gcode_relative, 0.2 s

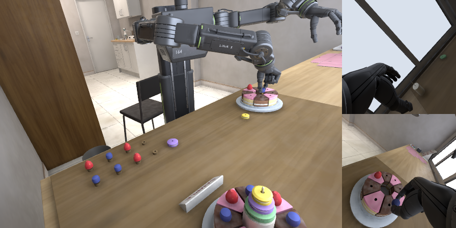R 481 132 101, -7 -2 -100, -26 97 0, 7, tips 13 25 104, 13 52 105, 6 38 52, -9 36 47, -18 35 43. L 543 331 271, 37 2 -93, -93 -5 -37, 60, tips 13 -3 105, 17 -76 105, 4 -75 105, -10 -76 102, -23 -77 91. Base. Camera 1001 -426 369, -85 28 -44, 36 93 -11

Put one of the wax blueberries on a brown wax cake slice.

T1 G91 G1 X-2.1 Y0.3 Z-4.0 A0.0 B0.0 C0.0 S0.0
T1 M100 (thumb) 1.0 1.0 -1.0
